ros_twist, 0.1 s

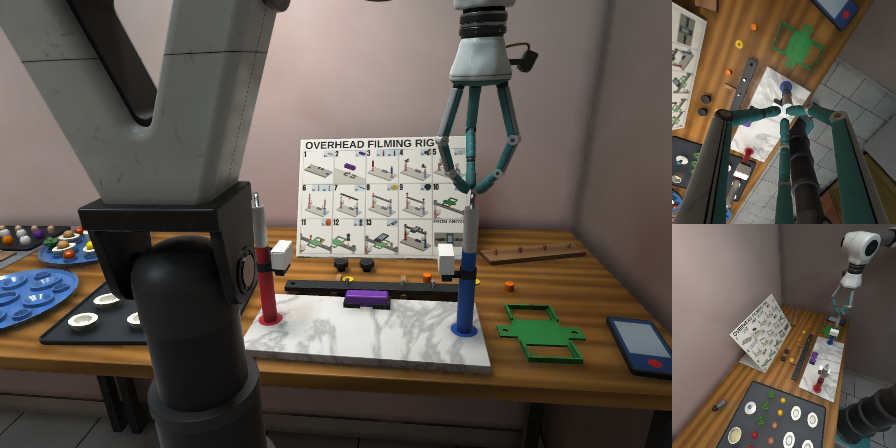R 279 -329 1069, 0 0 -100, -100 3 0, 12, tips 0 -12 199, 10 6 199, -10 7 199. Base. Camera -368 -224 1253, 92 15 -35, 14 -99 -5

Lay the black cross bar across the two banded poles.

twist: {linear: {x: 0.193, y: 0.024, z: 0.001}, angular: {x: 0.00, y: 0.00, z: 0.00}}
gripper: {position: 0.033}
thumb: {thumb_x: 0.000, thumb_y: -0.041, thumb_z: 0.012}
index: {index_x: 0.037, index_y: 0.024, index_z: 0.000}
middle: {middle_x: -0.038, middle_y: 0.013, middle_z: 0.010}
cmd_vel: {linear: {x: 0.000, y: 0.000}, angular: {z: 0.00}}
